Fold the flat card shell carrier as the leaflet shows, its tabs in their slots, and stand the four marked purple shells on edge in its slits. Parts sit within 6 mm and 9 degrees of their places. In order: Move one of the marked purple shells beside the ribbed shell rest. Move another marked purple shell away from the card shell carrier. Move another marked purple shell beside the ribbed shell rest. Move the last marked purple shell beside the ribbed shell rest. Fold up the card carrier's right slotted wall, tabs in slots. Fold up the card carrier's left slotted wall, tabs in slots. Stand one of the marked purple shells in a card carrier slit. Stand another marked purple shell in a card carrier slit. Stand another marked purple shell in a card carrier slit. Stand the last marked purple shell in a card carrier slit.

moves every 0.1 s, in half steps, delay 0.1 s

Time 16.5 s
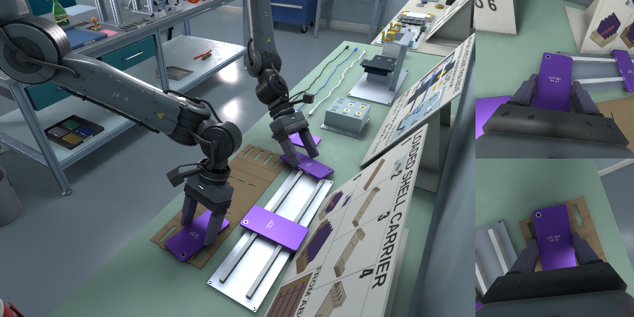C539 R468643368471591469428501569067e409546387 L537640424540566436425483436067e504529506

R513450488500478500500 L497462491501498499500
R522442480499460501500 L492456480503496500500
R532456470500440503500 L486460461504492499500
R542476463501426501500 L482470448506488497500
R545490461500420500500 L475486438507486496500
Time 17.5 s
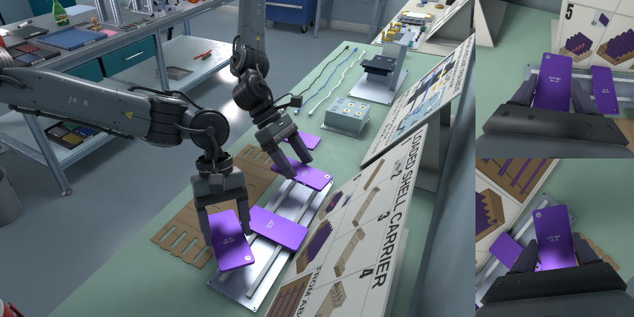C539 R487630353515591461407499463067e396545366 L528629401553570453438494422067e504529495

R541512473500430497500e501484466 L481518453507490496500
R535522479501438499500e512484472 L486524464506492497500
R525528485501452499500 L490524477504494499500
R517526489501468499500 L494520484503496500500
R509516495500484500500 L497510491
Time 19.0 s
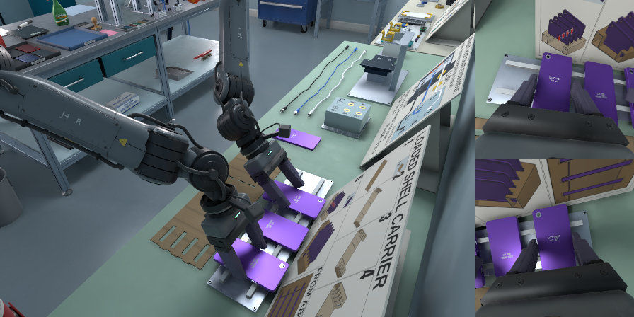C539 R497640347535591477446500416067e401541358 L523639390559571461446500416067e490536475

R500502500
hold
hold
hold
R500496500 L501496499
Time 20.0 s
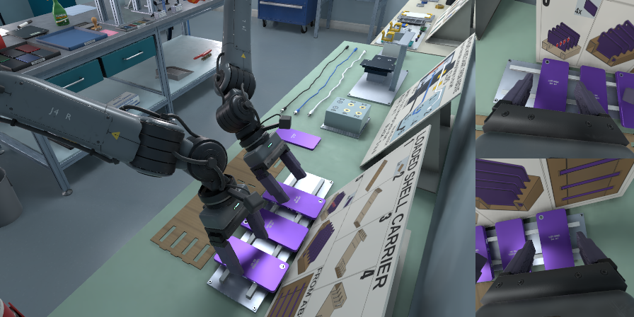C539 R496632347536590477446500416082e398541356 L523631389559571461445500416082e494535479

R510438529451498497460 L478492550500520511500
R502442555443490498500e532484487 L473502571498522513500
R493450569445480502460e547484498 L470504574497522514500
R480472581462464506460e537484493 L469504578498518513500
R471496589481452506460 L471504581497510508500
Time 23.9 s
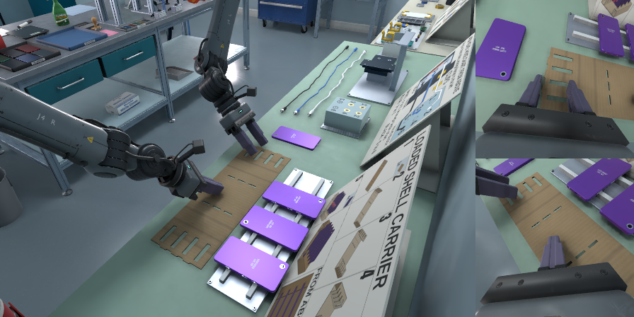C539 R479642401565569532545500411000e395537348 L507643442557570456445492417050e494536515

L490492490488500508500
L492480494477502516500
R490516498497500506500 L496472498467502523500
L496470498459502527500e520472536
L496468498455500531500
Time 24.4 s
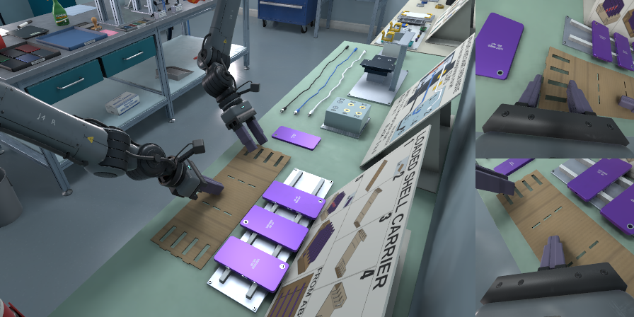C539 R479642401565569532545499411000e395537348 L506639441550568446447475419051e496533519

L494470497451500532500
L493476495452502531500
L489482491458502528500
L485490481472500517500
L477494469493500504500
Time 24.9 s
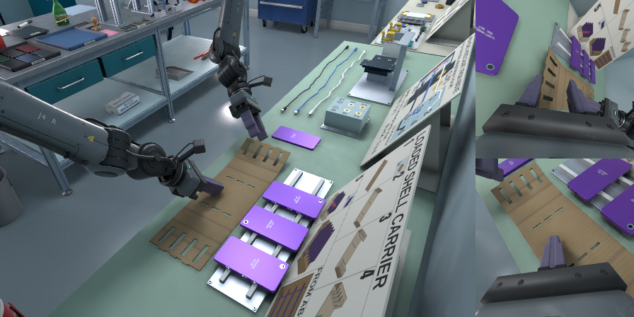C539 R479642401565569532545499411000e395537348 L506632442533551421460432439051e496529527

L472490461517500489500
L476484462539500475500
L485482478549500468500e522492477
L488486490546500471460
L493492495529500481460
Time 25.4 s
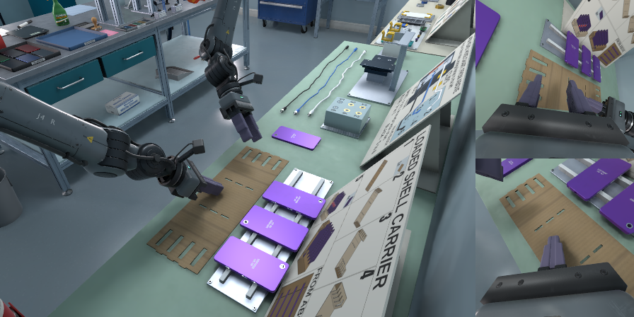C539 R479642401564569532545499411000e395537348 L501628433543563435450457425050e499529521

L497498500510500493460
L500500503500500500460
L500500503499500501468
hold
hold
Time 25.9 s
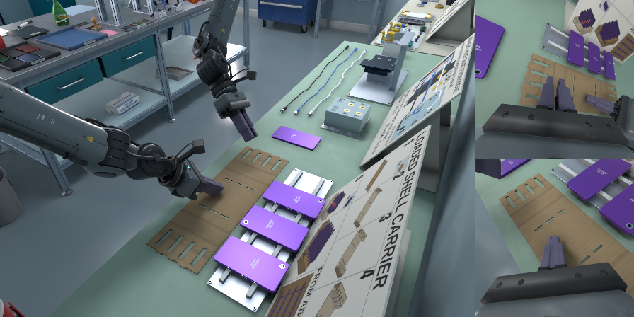C539 R479642401564569532545499411000e395537348 L501627433546566441448466422003e499529521

hold
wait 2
R496502498499500501500 L501506504507500496540
R497488497 L504512507513500493540
R495486491 L505518509516500491540
R494492484 L511522512519500488540
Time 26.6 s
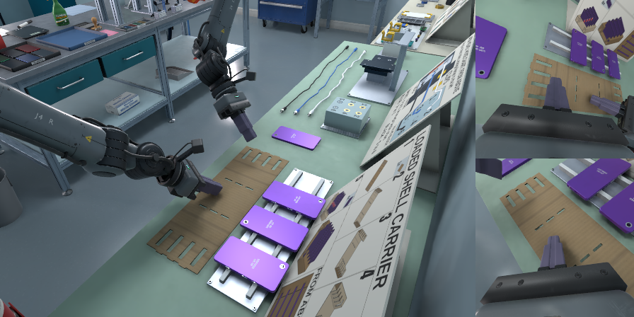C539 R478642401564570532545499411000e394536347 L501628434548567444448471420000e499530520

R487498483501500501500 L507530513519500488540
R485502484500500503500 L504534510519500488540
R489506488 L504534507516500491540
R493510493 L503530503510500493540
R496512496 L501526501504500496529
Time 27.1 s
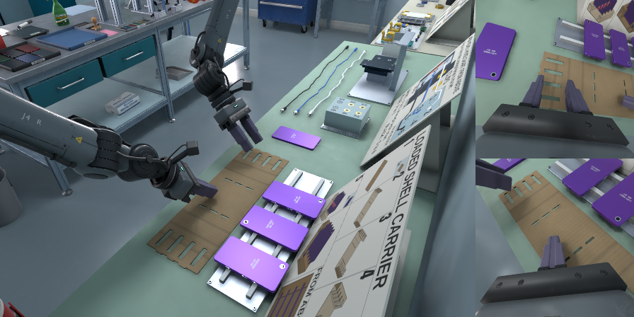C539 R475641397563571532545500411000e392535344 L503636437555570455445490417051e496534515

R499512499 L500522500503498497500
R500510500 L499516499
R500512500 L500514500503500500500
R500514500 L501512501
R500516500 L500508500501500499500
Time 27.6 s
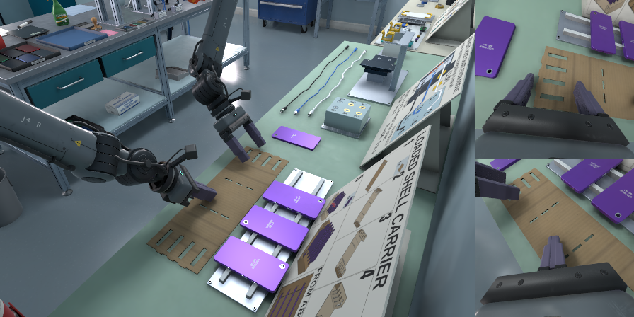C539 R475642396564570532545500411000e392535345 L503642436557570458446494416080e492537511

L499504501
hold
hold
hold
L497504497
L495504494
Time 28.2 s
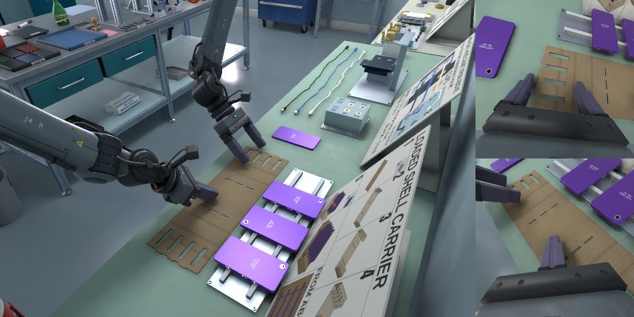C539 R476642396564569532545499411000e392535345 L503643436558570459446496416080e491538510

L492504491
L489502488
L488496487496502504500
L489490488494502505500
L495486491491502505500
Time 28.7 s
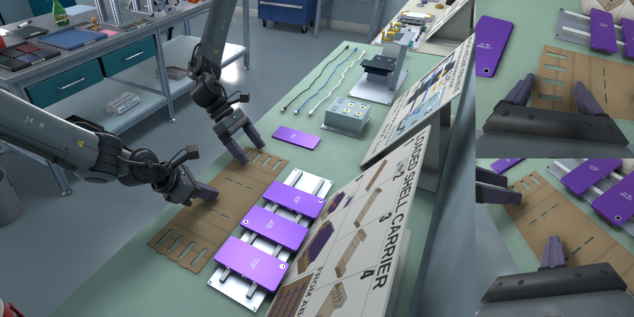C539 R476642396565569532545499411000e392536345 L502642435558570459446495416081e491538510

L492482488488502508500
L492480488487500509500
L491480487486500508500
L490488490490502507500
hold
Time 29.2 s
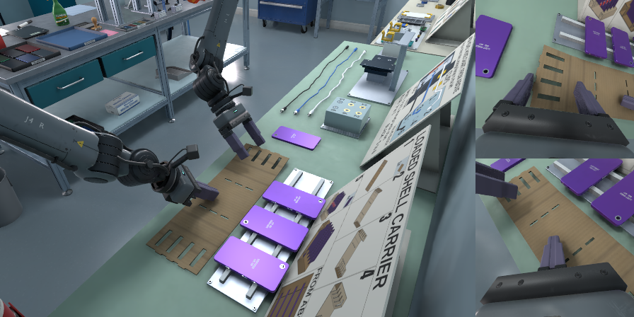C539 R476642396565569532545499411000e392536345 L502638435554570453447486417081e494536514

hold
L495494494483500511500
L496490496471500519500e513484523
L497488500468502521500
L499488501467502523500
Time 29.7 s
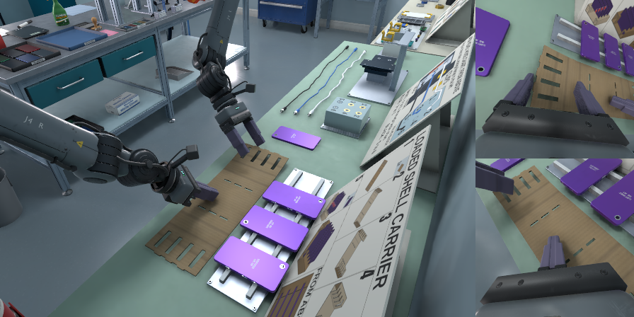C539 R476642396565569532545499411000e392536345 L502637435549568446448473419081e495534517

L499488501465500521500
L500490503467500520500
L500490503468502521500
L501492504468500521500
R492518500 L498492504470500520500
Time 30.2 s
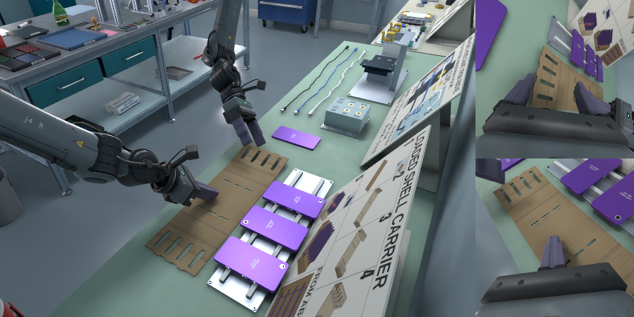C539 R476642396565569532545499411000e392536345 L503634436536557426456441433080e496531523

L497494503472500517500
L493496495483500513500
L489498488493500507500
L486500485
L485500481
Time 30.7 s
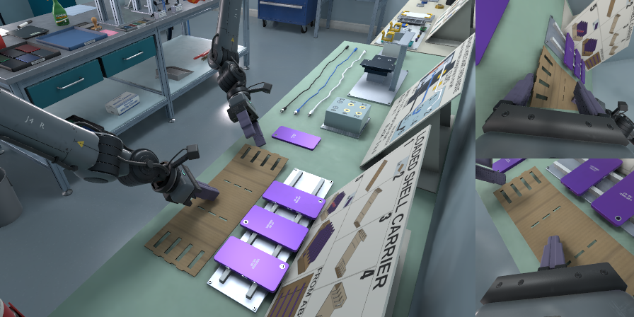C539 R477642396565569532545499411000e392536345 L504632438530546417464425445081e493532525

hold
L489500488
hold
hold
L501506504513510502470
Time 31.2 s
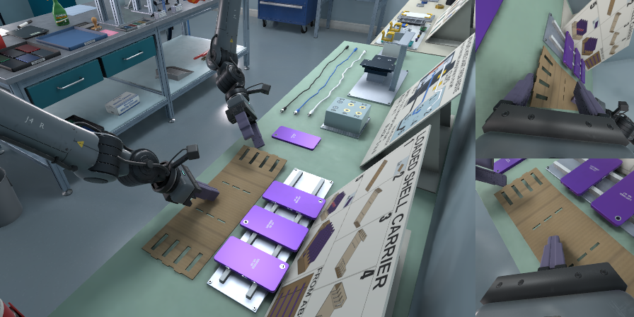C539 R476642396565569532545499411000e392536345 L503633436530547417464425445081e493533524

L508512514530518500500
L511516515542522502500e565446497
L498520507552524506500
L492522500556526508500
L487522501556528508500
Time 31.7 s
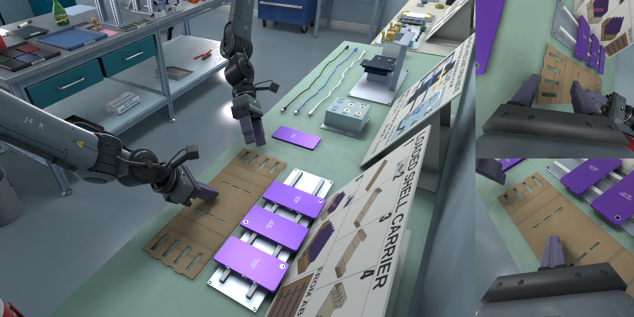C539 R476642396565569532545499411000e392536345 L504636438517570430456442431059e505523523

L491520503556526508500
L493520501556522508500
L496520498556516511500
L496520498553512510500
L500518500541508506500
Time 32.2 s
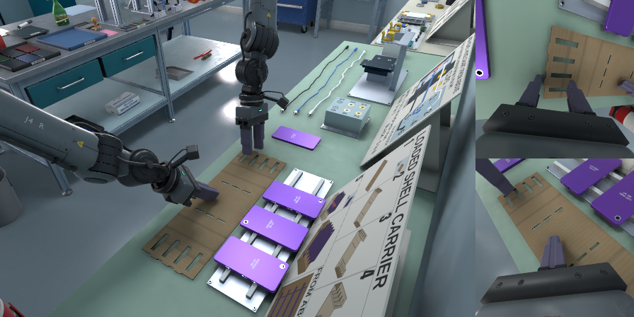C539 R476642396565569532545499411000e392536345 L501642438499596472444476421051e515517506

L499516501525504504500
L497512503513500502500
L499506501506500500500
hold
L499504501
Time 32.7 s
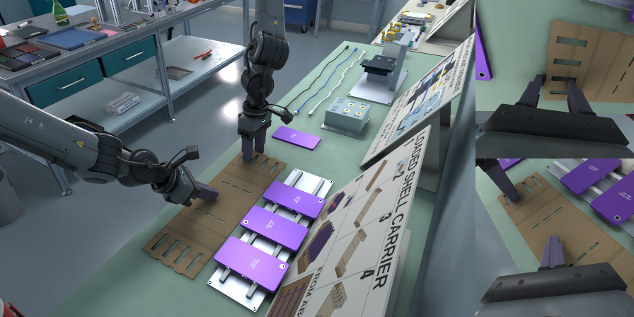C539 R476642396565569532545499411000e392536345 L502645437495600493441492420051e513519492

hold
hold
L496504498
L493502495
L490502493
L490502490497500500500
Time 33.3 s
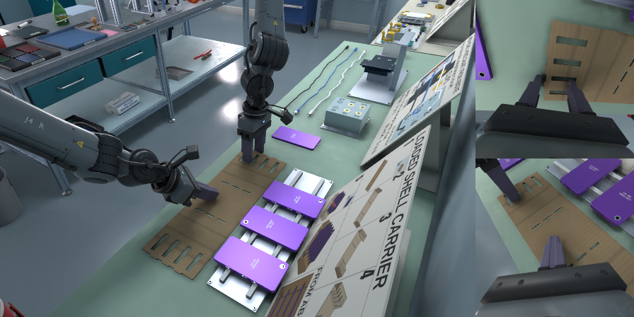C539 R476642396565569532545499411000e392536345 L501645437495600494441492419051e513520491

L492498491490500490500
L495492494482498481500
L493486495475496476500e507494543
L492484494473496474500
L493484493471494475500
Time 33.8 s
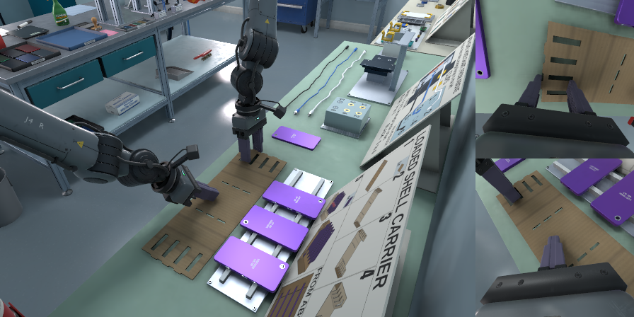C539 R476642396565569532545499411000e392536345 L501643436508598483441491419051e514519497

L493486493471492478500
L493486493468492480500
L490484493468490480500e476524536
L493484493468488480500e460538542
L492484494467488482500e452544536
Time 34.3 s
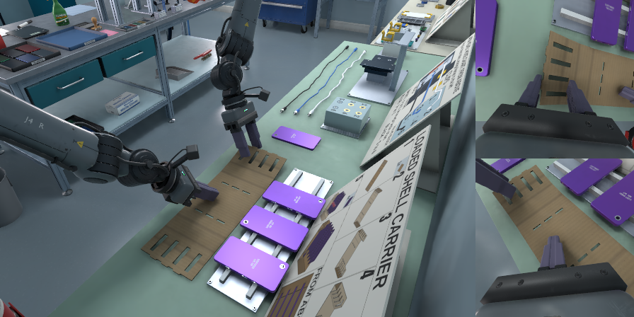C539 R476642396565569532545499411000e392536345 L501639435531586460444483419051e511522506

L492482494467490482500e450542525
L493484493468492483500e456538511
L495490494478494491500e473524500
hold
L495498494497500500500
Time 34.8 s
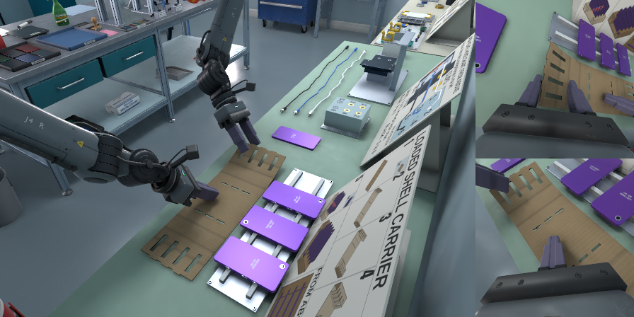C539 R476642396565569532545499411000e392536345 L500636434547568444448470420051e500531511

hold
L493496495496500501500
L493484493484500509500
L492472491474502519500
L489466488470502520500
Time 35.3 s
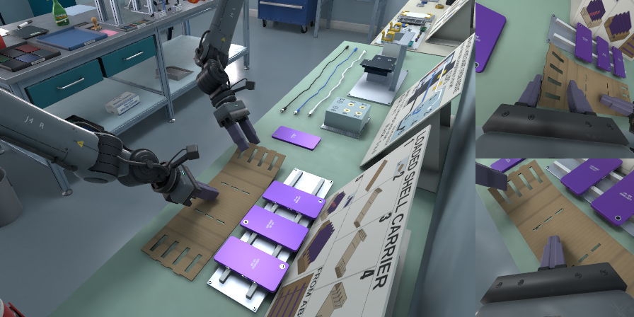C539 R476642396565569532545499411000e392536345 L500634434546566441449465421051e501531513

L488466487470500520500
L488476484474500516500
L488486484483500511500
L485496481501500499500
L484502480520500487500
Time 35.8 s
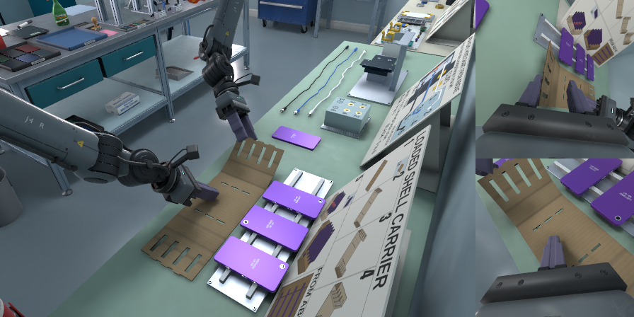C539 R476642396565569532545499411000e392536345 L498627431537557426456441433051e502528517

L487502483529500481500
L488504487529502481460e504506469
L492504491517502489460
L493504495506500497460
hold
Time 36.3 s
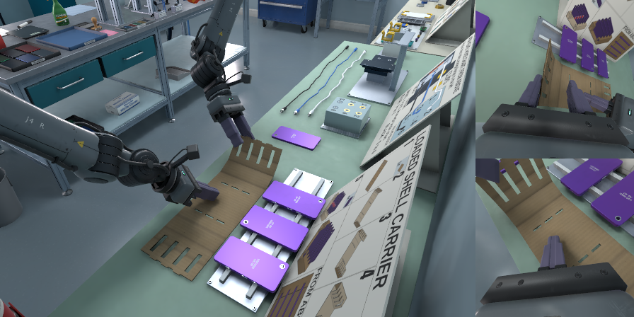C539 R476642396565569532545499411000e392536345 L496627428545565439449462423051e502530512

L496504498500500500463
hold
L497502500
hold
hold
